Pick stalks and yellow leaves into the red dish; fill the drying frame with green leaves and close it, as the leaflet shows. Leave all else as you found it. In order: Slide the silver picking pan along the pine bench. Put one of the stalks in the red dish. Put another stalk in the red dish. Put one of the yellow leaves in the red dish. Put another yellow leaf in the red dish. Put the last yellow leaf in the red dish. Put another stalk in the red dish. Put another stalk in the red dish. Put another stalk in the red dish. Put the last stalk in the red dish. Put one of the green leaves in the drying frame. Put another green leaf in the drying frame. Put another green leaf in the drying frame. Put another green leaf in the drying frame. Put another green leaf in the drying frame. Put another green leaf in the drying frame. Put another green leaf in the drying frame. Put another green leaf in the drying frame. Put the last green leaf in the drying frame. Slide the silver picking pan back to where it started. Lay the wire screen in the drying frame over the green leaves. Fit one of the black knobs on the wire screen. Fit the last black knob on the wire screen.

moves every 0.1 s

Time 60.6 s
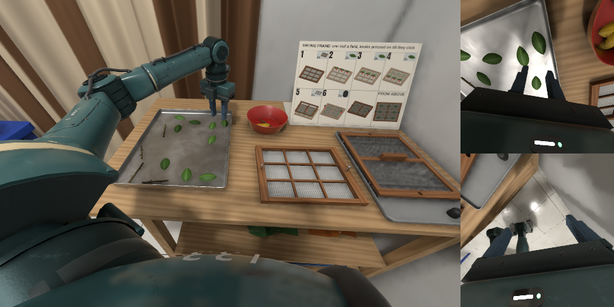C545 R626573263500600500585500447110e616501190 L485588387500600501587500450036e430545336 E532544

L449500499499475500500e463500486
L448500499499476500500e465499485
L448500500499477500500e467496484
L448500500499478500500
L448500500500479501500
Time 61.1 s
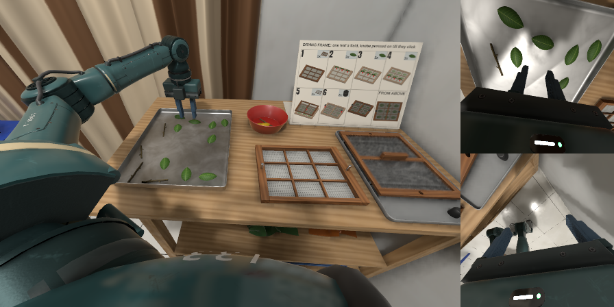C545 R626572263500600500585500447110e616501190 L457587387501600500600499492036e411543328 E532544

L449503499500481501500
L452505500500484500500
L462510500499489500500
L476514500500493500500
L489510500
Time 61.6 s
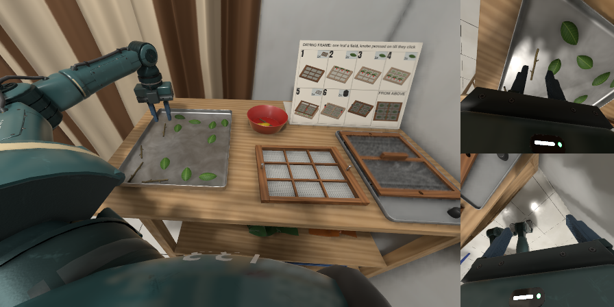C545 R626572263500600500585500447110e616501190 L435591387500600500598500518036e401543320 E532544

L496503500500499501500
hold
hold
L501510496500501500486
L502519493500502500500
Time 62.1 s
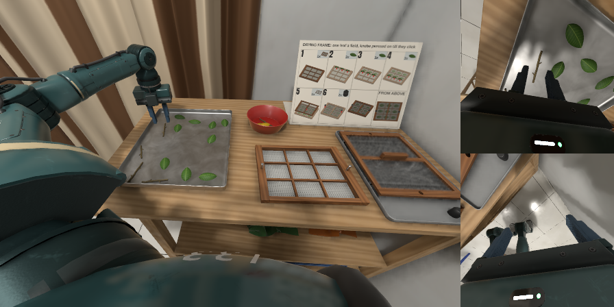C545 R626572263500600500585500447110e616501190 L434593386500600500598500519030e400543319 E532544

L501521495
L501517498
L500511499
L500504500
L500501500500500500478
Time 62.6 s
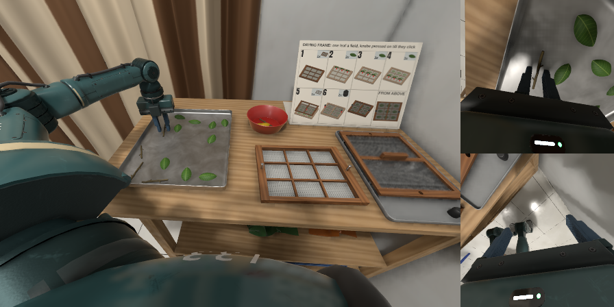C545 R626572263500600500585500447110e616501190 L435601385500600500598500518022e399544319 E532544

hold
L499501500
hold
hold
hold
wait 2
